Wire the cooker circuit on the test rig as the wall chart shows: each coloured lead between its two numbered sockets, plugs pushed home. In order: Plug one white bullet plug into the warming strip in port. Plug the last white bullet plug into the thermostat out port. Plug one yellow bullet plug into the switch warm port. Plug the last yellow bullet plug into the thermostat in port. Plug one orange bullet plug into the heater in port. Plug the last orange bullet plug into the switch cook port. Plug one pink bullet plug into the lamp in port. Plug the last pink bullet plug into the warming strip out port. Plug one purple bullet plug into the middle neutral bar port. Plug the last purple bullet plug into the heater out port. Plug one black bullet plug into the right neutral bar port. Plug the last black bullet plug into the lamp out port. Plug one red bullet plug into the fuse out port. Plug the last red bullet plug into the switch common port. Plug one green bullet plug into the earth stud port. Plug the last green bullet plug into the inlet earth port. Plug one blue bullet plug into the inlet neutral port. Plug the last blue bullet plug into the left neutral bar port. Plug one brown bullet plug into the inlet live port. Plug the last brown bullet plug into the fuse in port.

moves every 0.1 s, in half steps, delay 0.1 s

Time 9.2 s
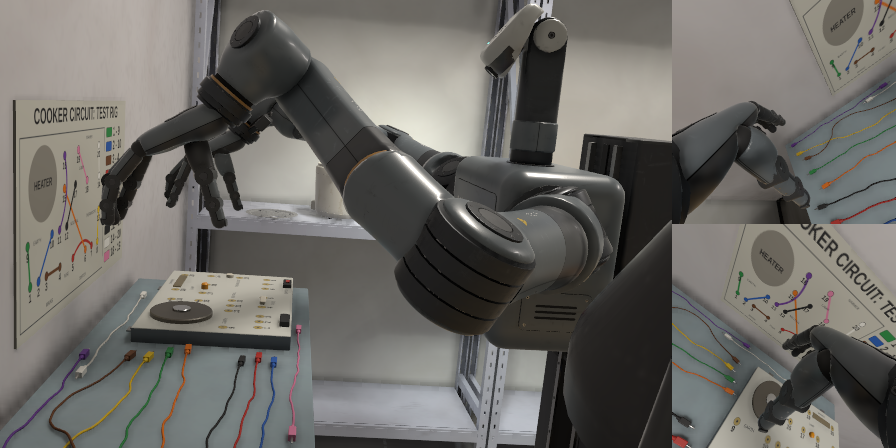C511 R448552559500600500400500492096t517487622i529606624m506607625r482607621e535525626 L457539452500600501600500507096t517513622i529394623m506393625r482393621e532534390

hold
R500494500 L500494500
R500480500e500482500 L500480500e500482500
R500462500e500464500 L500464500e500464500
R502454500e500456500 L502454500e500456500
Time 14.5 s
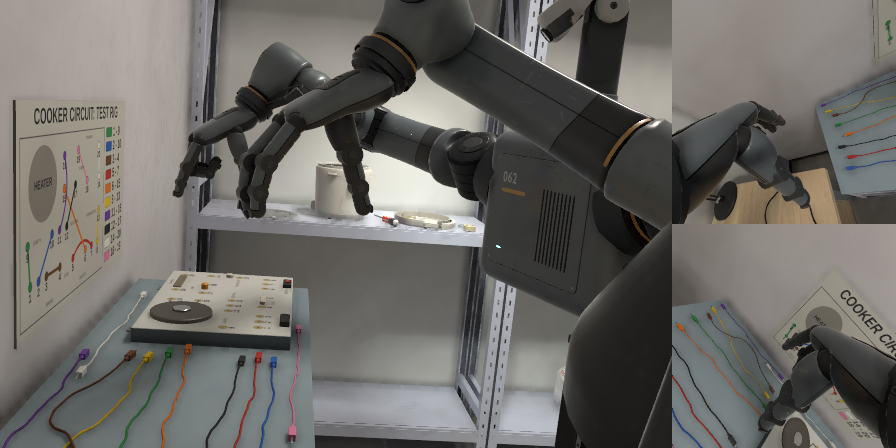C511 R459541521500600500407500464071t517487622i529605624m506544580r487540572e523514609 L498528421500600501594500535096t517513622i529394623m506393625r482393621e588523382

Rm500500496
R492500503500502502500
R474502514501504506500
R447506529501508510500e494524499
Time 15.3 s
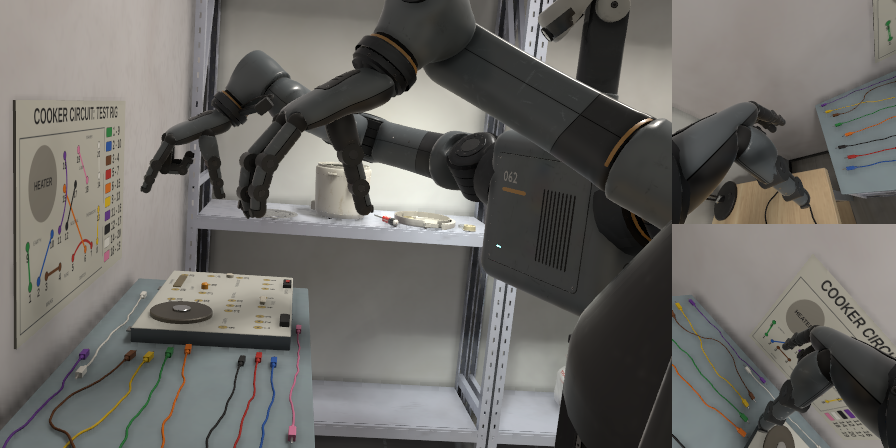C511 R442543531490600502404491472071t517487622i529605624m506544575r487540567e522521609 L498528421500600501594500535096t517513622i529394623m506393625r482393621e588523382

R397570661525532521500e511570507
R418586687530534516500e521578509
R445598703536536511500e530576510
R474606707541536505500e536570511
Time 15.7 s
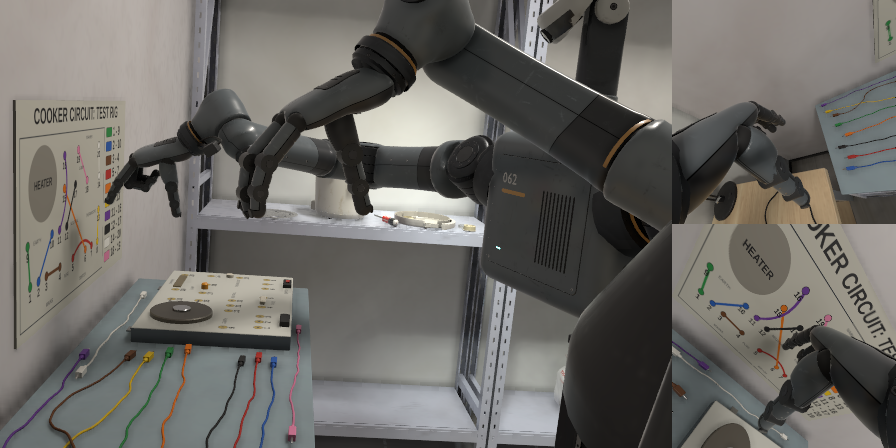C511 R419557564480596521402481492071t517487622i529605624m506544575r487540567e524536610 L498527420500600501594500535096t517513622i529394623m506393625r482393621e588523382

R501600698542532500500e538562511
R522588677540526497500e540554511
R532572647535520493500e535542507
R533552607527516492500e527530504
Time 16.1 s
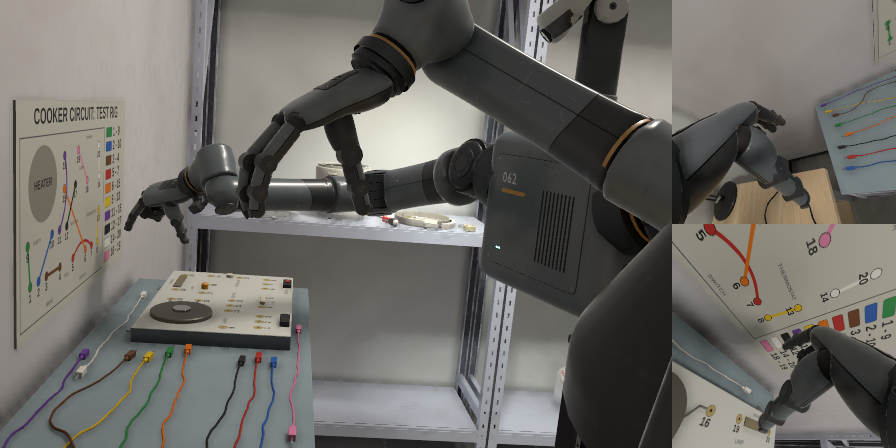C511 R416576603486587547402480508071t517487622i529605624m506544575r487540567e532550613 L498528421500600501594500535096t517513622i529394623m506393625r482393621e588523382

R523530562518510496500e517516504
R509512523e506508501
R503500504
hold
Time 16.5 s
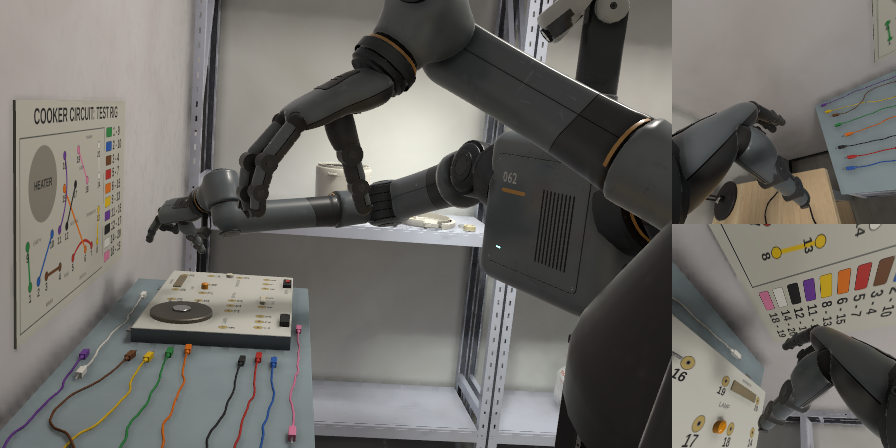C511 R422586623494578562403482514071t517487622i529605624m506544575r487540567e536554614 L498528421500600501594500535096t517513622i529394623m506393625r482393621e588523382

R500500500
R498502500t500502501i499494502
R480512503t500507502i499487502
R460524503t500511502i499485501
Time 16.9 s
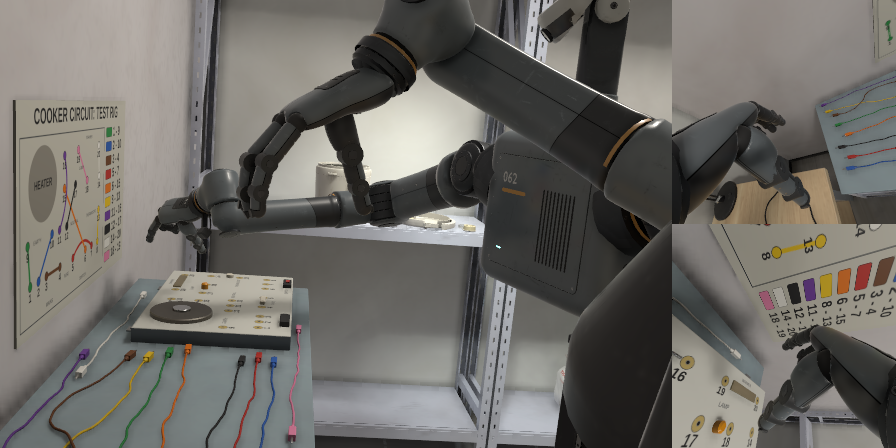C511 R422586624494578562403482514069t517488622i529604624m506544575r487540567e535554614 L498527421500600501594500535096t517513622i529394623m506393625r482393621e588523382

R438546502t500510501i499489500
R426566502500500500500t500512500i499491500
R434578507t500510500i499489500
R454580516t500510500i499490500
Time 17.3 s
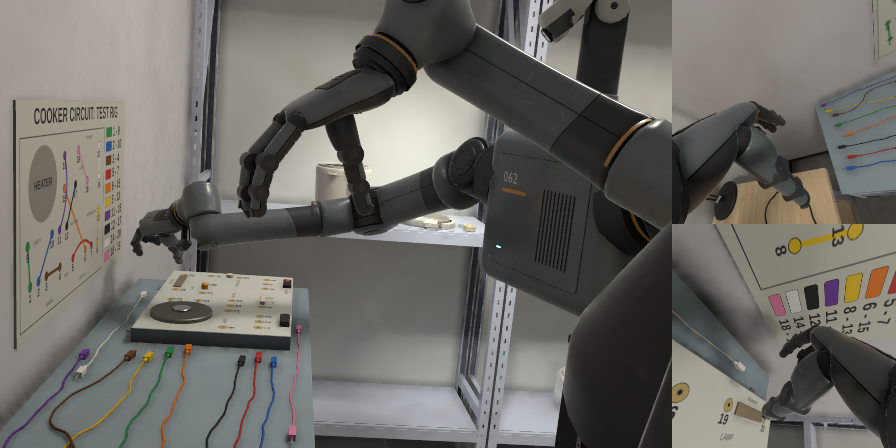C511 R410595624495578562403482515048t517501624i527587625m506544575r487540567e525558603 L498527421500600501594500535096t517513622i529394623m506393625r482393621e588523382

R474572520t500510500i499490500
R490556517t500509500i499488500
R497532510t500508500i499487500
R499512504t500508500i500493500
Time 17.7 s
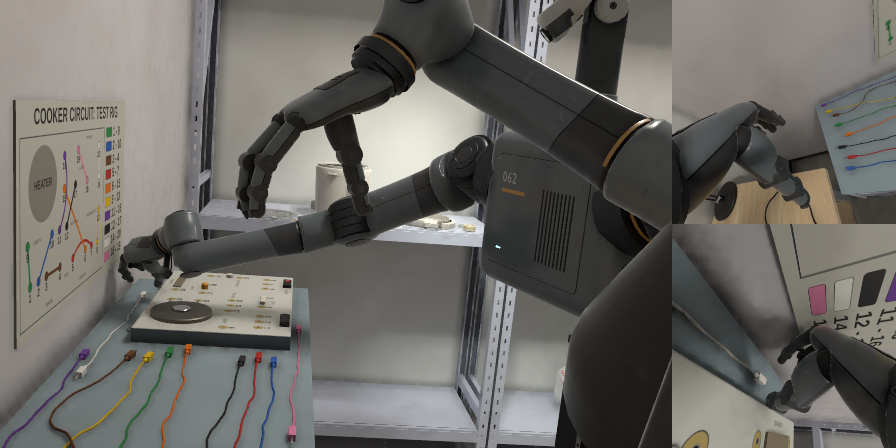C511 R403610627495578562403482515028t517514624i526573626m506544575r487540567e517561591 L498528421500600501594500535096t517513622i529394623m506393625r482393621e588523382

R500502502t500509499i500495499
Rt500511499
Rt500502500i500494499
Rt501511497i499485495m500500498r500500498
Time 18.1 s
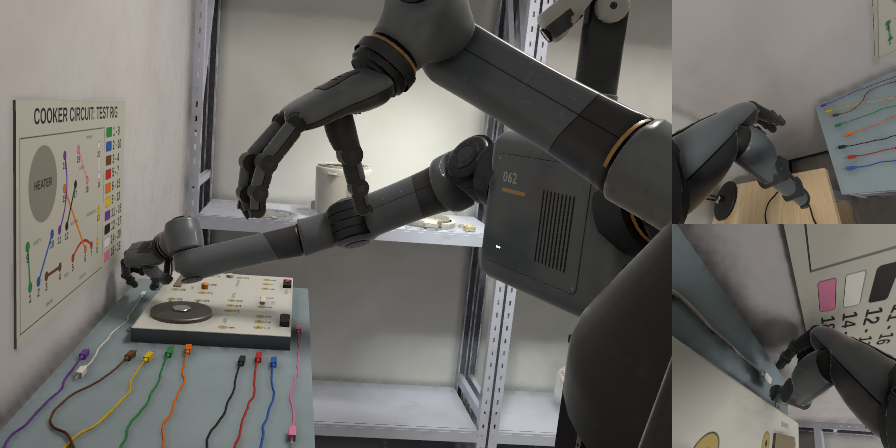C511 R402612628494578562403482514014t517523624i525564625m506544575r487540567e517561591 L498528421500600501594500535096t517513622i529394623m506393625r482393621e588523382

Rt500502500i500501500m500501500r500500499
R500500500t499502501i500505502m500500501
R500508498498502500500t499501500i500502501m500500501
R500518498t501514496i499486495m500500497r500500498
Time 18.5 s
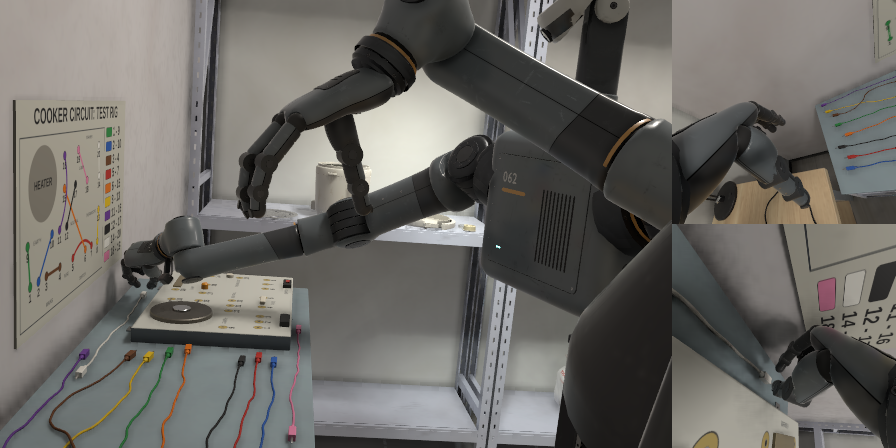C511 R402612628494578562403482514006t517529623i525560624m506544575r487540566e517561591 L498528421500600501594500535096t517513622i529394623m506393625r482393621e588523382

R500520498500502500500t500501500i500502500m500500499r500500501
R500520498500502500500m500500501
R500516500
R500512500t500497501
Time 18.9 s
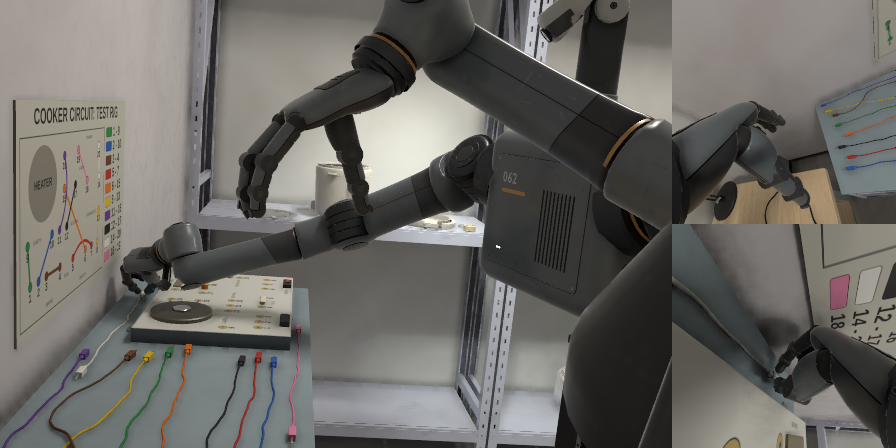C511 R402616628495579562403482516002t517533623i525559624m506544574r487540566e516562588 L498528421500600501594500535096t517513622i529394623m506393625r482393621e588523382

hold
R500504500
Rt501498500
hold
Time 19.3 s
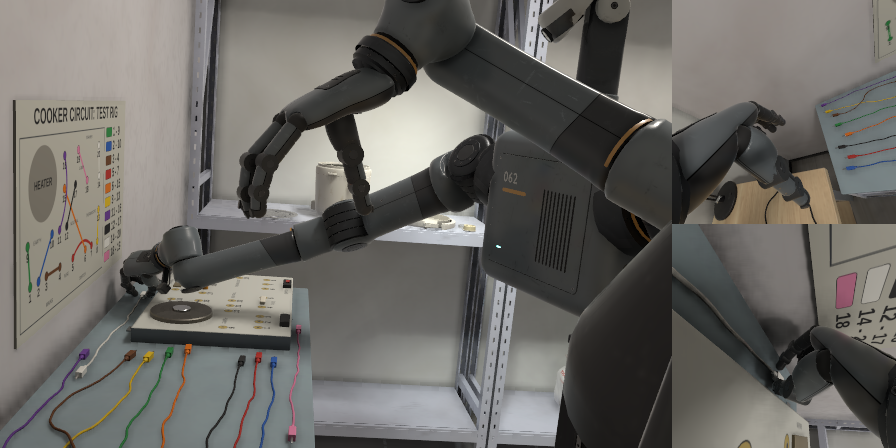C511 R402617628495578562403482516005t516532623i525562625m506544575r487540567e515562586 L498527421500600501594500535096t517513622i529394623m506393625r482393621e588523382

Rt501501500i500499500
R500504500t501503501i500496501
R502506502
Rt501505500i499494500
R500508502t501506500i499492499
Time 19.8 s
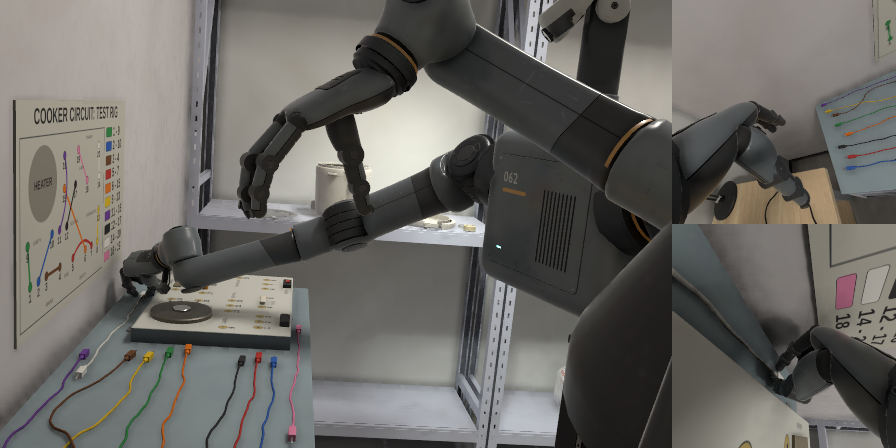C511 R402617627495578562403481516003t516533624i525561626m506544575r487540567e515562586 L498528420500600501594500535096t517513622i529394623m506393625r482393621e588523382

Ri499490499
Rt500503499i499492498
Rt502512495i499485493m500500498r500500498
Rt503521491i498478489m500500497r500500497
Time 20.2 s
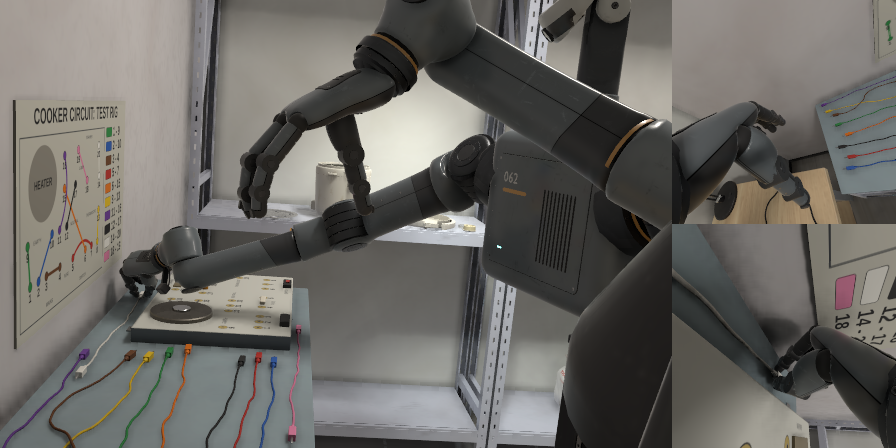C511 R402617627495578562403481516000t516535624i524557627m506544575r487540567e515562586 L498528420500600501594500535096t517513622i529394623m506393625r482393621e588523382

Rt504524490i498475487m500500497r500500497
Ri498473487m500500497r500500497
Rt507520492m500500497r500500497
Rm500500497r500500497
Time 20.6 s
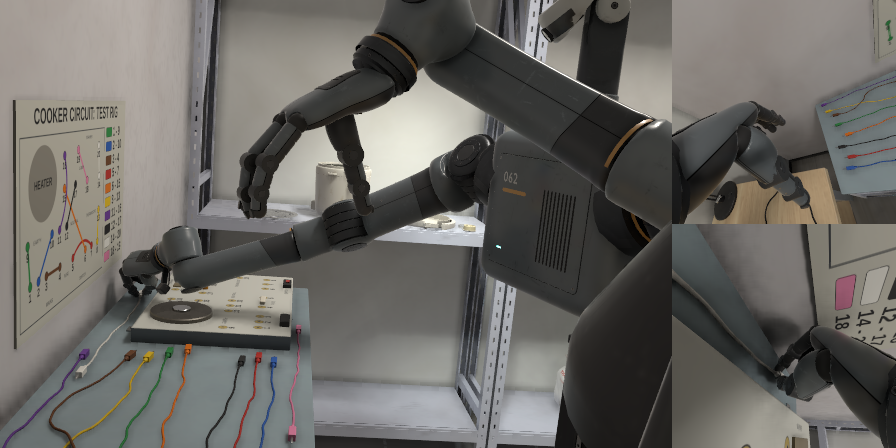C511 R402617627495578562403481516000t513540622i524557626m506544571r487540563e515562586 L498528420500600501594500535096t517513622i529394623m506393625r482393621e588523382

R505506503m500500497r500500497
R503486504
R501462506500500500500t509520492m500500497r500501497
R504432512t508515495i498480491m500500497
